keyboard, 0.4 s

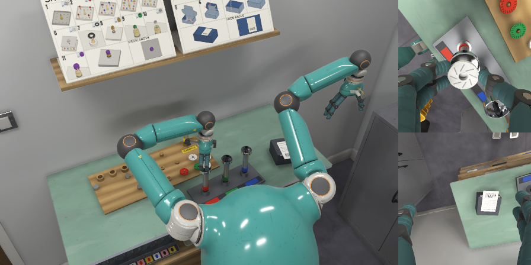R 568 970 1204, 0 100 0, -96 0 -26, 126, tips 0 -75 146, 12 74 147, -12 74 147. L 16 1173 1114, 0 100 0, 14 0 99, 34, tips 0 25 145, 12 -25 146, -12 -26 147. Base. Camera 1376, -1 67 74, 100 1 0

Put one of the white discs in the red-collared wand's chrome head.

L> f8 w1 x15
